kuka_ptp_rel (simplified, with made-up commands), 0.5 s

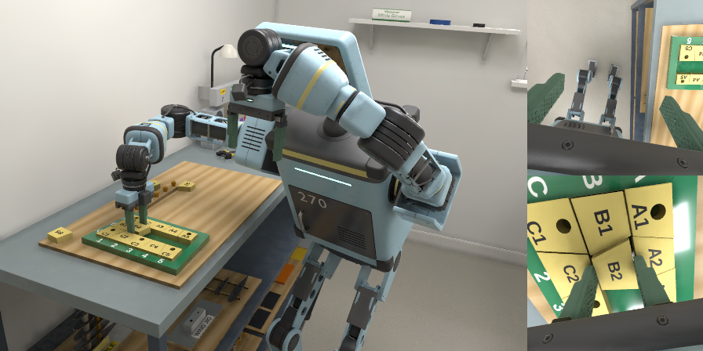R joints -38 102 64 111 -87 85 -71, 438 -440 894, -1 0 -100, -98 -20 1, 42. L joints 151 0 -73 68 -65 116 -102, 430 -35 1225, 1 0 -100, 0 -100 0, 110. Torso joints 375. Base. Camera 1133 492 1513, -76 -54 -37, -60 80 6

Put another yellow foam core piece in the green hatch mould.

R: PTP_REL {A1 0.01, A2 -0.33, A3 -0.07, A4 0.41, A5 -0.46, A6 -0.39, A7 0.13}
R: GRIP(55.1)
